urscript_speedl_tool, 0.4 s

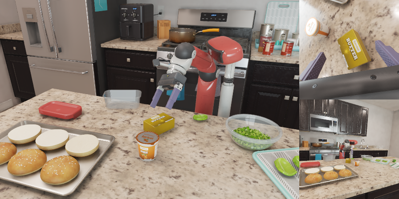R 40 369 773, -42 72 -55, -44 36 82, 110. Camera 1369, 0 41 91, 100 0 0

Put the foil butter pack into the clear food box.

speedl(in_tool([0.022, -0.002, 0.011, -0.22, -0.91, 1.40]), a=5)
rq_move(1)
